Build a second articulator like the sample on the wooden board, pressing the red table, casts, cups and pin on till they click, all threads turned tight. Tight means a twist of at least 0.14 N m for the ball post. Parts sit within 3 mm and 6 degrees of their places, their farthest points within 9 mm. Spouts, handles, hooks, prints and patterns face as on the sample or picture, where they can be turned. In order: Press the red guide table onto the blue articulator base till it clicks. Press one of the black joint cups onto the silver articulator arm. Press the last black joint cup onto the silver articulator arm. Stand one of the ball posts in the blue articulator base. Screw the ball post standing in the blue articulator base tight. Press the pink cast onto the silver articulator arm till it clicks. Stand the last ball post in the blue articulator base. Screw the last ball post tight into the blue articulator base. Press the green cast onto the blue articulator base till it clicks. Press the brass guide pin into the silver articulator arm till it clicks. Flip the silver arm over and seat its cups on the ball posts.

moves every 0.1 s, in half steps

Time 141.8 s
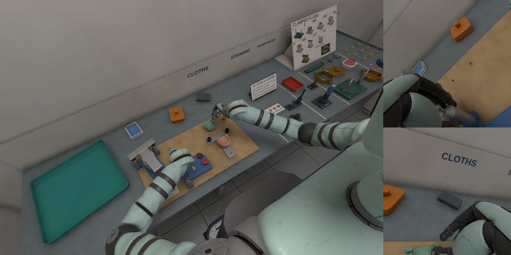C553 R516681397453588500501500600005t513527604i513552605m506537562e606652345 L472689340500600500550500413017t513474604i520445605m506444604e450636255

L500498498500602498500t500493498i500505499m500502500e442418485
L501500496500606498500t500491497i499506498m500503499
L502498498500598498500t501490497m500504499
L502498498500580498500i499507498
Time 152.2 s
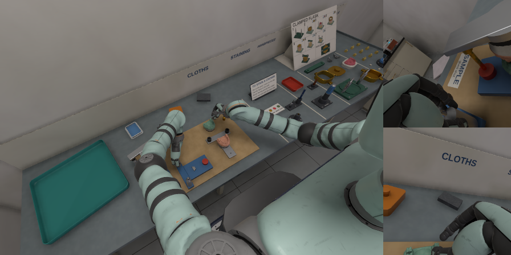C553 R516681397453588500501500600005t513527604i513552605m506537562e606652345 L472689340501600500499500600017t519477604i520448605m504447605e466617298

L502498498t498503500i500497500m500497500
Li500498500m500497500
Lt499502500i500498500m500497500
L501496496502496500500t498502500i500496500m500496500
L501496496506490499500t497501500i500496500m501497500
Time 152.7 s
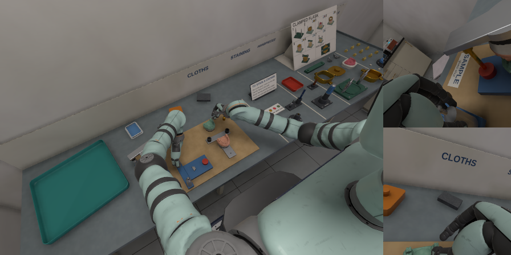C553 R516681397453588500501500600005t513527604i513552605m506537562e606652345 L472689340501600500498500600023t517479604i520444605m504443605e466618297

L500498496510482501500t497501500
L501498496514476500500t497501500
L501498496518472498500
L501498496518468498500
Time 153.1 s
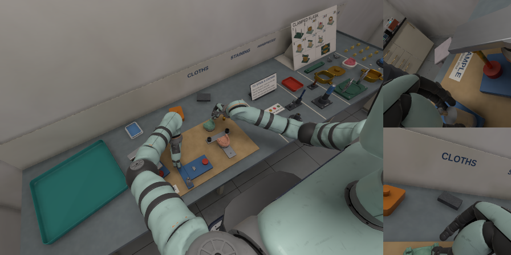C553 R516681397453588500501500600005t513527604i513552605m506537562e606652345 L472690340500599511481490598027t514480604i520441605m505441605e460618292

L499498494518468498500t499500500
L499498494518468498500
L501498496518468498500
L501498496518468498500
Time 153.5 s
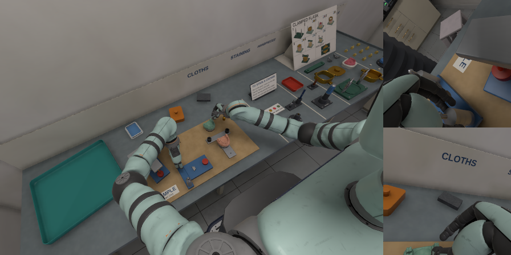C553 R516681397453588500501500600005t513527604i513552605m506537562e606652345 L472690339497597524458477588027t513481604i520441605m505441605e453619284

L501498496518468498500
L503498496518468498500
L503498496518468498500
L502498498518470498500
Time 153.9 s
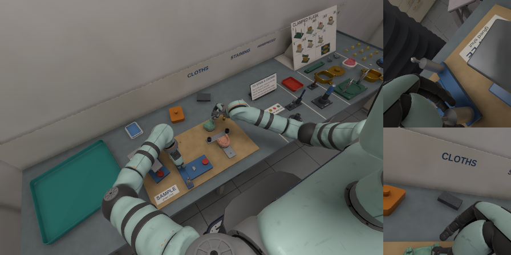C553 R516681397453588500501500600005t513527604i513552605m506537562e606652345 L472690339491594534440468573027t513481604i520441605m505441605e448621275

L502500498518470498500
L504500498518468498500e486504465
L503500496518468498500
L504498498518468498500
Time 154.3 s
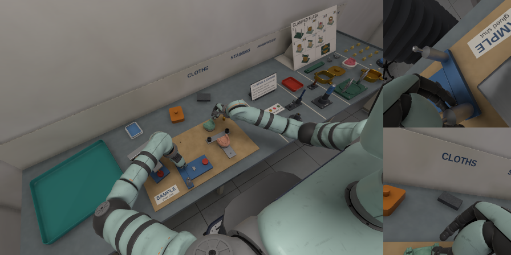C553 R516681397453588500501500600005t513527604i513552605m506537562e606651345 L472690339481588544422459548027t513481604i520441605m505441605e445622267

L504498498518468498500
L504500498518470498500
L504500498518470498500
L504498498518468500500
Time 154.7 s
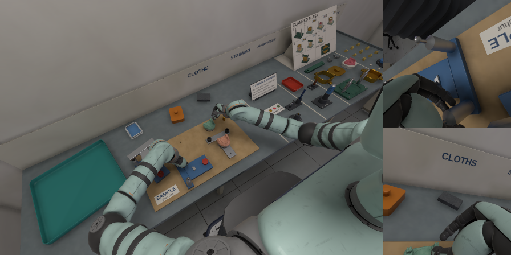C553 R516681397453588500501500600005t513527604i513552605m506537562e606652345 L472690339471582550413456522027t513481604i520441605m505441605e443625259

L504498498518468500500
L506498497518470498500
L504500500518470498500
L504500500518468500500
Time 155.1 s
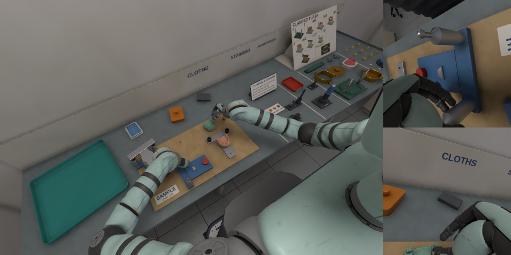C553 R516681397453588500501500600005t513527604i513552605m506537562e606652345 L472691339459575552411455495027t513481604i520441605m505441605e444629252

L504500500518468500500
L504500498518468498500
L504498498518468500500
L504498500518468500500e537550469
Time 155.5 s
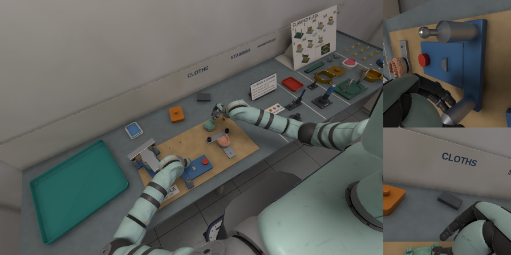C553 R516681397453588500501500600005t513527604i513552605m506537562e606652345 L472691339447569550415459467027t513481604i520441605m505441605e449637246

L504500501518468500500
L504500500520468500500
L504498500520468500500
L504498500518470500500
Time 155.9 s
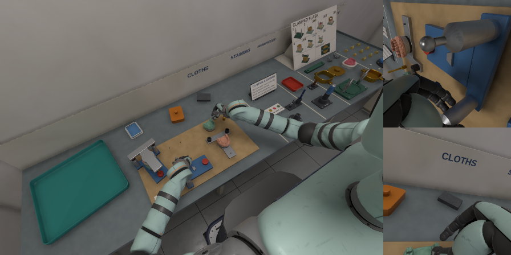C553 R516681397453588500501500600005t513527604i513552605m506537562e606652345 L472691340436563545426466442027t513481604i520441605m505441605e458648240

L504500500518470500500
L504500501518468500500
L504498501518468500500
L504498500518468500500
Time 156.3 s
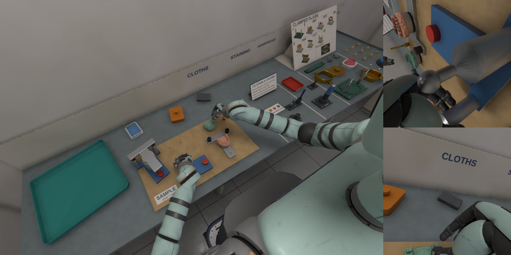C553 R516681397453588500501500600005t513527604i513552605m506537562e606651345 L472691340427558536442476422027t513481604i520441605m505441605e471657237

L504500500518468500500
L504498501518468500500
L504498501518468500500
L504498501518468500500
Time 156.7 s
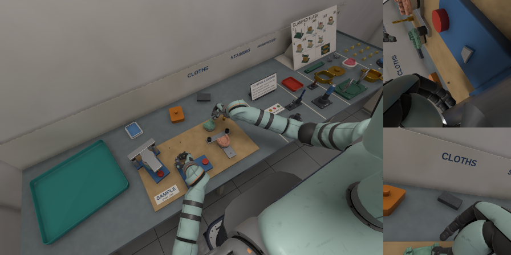C553 R516681397453588500501500600005t513527604i513552605m506537562e606651345 L473691340420555524464488407027t513481604i520441605m505441605e486663236

L504498500516470500500
L504498500514476500500e533508510
L502498500510482501500e509502511
L500498500506488501500
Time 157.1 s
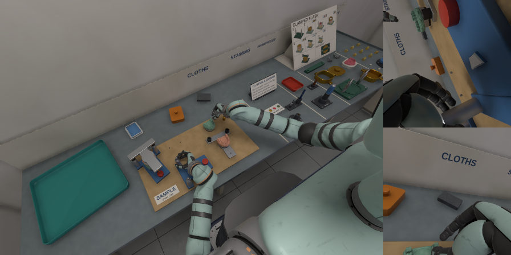C553 R516681397453588500501500600005t513527604i513552605m506537562e606652345 L473691340416553514482498402027t513481604i520441605m505441605e495666238

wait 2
L502496498
hold
Lt500497500i500503500m500504500
L500496500t500495500i500505500m500505500
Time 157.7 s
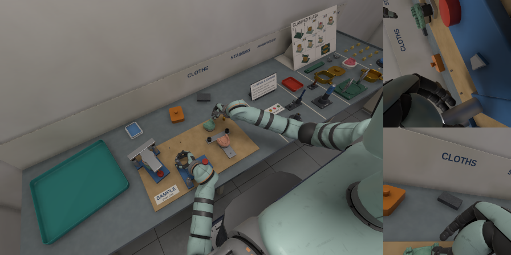C553 R516681397453588500501500600005t513527604i513552605m506537562e606652345 L473691340416552513484499401026t513480604i520441605m505442605e495666239

L500494500i500505500m500505500
L502496498t500496500i500505500m500506500
L502498498t500501500i500505500m500506500
Lt500499499i500501499m500501499
Lt501485495i498507497m500507496
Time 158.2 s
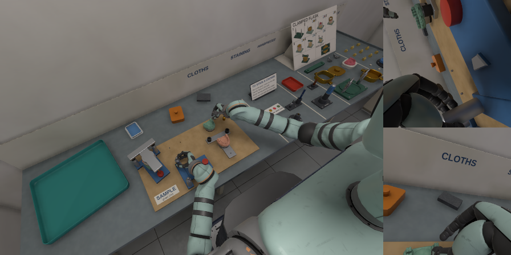C553 R516681397453588500501500600005t513527604i513552605m506537562e606652345 L473691340416552513484499401019t513479605i521447606m505447606e495666239

L500498496502504500500t503471489i498512495m499512493
L501498496502510500500t504465484i497516494m499516492
L501496496500520500500t504467485m499516492
L500496496500528498500i497517494m499517492e441484479
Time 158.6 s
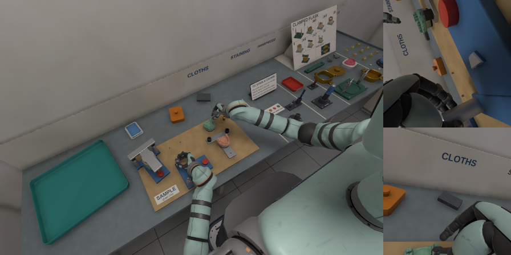C553 R516681397453588500501500600005t513527604i513552605m506537562e606652345 L473691340417552520476500403015t513475604i519447605m505447605e491665236

L500496496500530498500i498517493m499517491
L500498496500532500500
L498496496502534500500t503469485i498518493
L498496496502534500500
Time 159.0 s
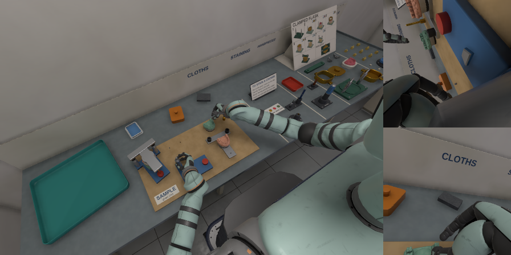C553 R516681397453588500501500600005t513527604i513552605m506537562e606651345 L473691339425553539454500411014t513474604i520447605m500447606e477660231

L498496498500534500500
L498496498500534500500
L498496498502534500500t502470486m504518490
L500496498502530500500
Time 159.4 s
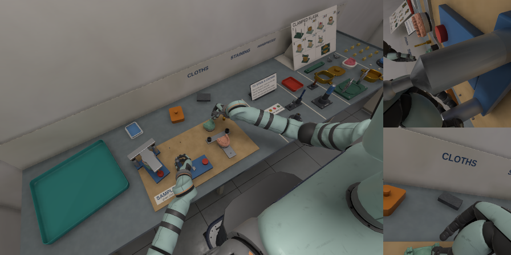C553 R516681397453588500501500600005t513527604i513552605m506537562e606651345 L473691339437553556434500425014t514474603i519447606m500447606e463651230

L500496498502522500500
L500498500500514500500t499478491i499514495m502514492
Lt499493498i499504499m500504498
L502496500t499501500i499500500m498500500
